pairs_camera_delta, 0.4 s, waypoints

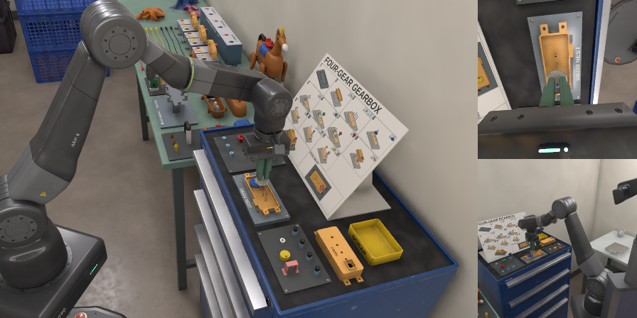R 62 41 1072, -6 78 62, -95 14 -28, 7. Base. Camera 771, 6 -78 -62

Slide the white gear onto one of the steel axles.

position x=-1 y=+9 z=+6 rotation rx=+0.0 ry=+0.5 rz=-0.4 grip=-7 | base forward=+0 left=+0 turn_left=+0.0
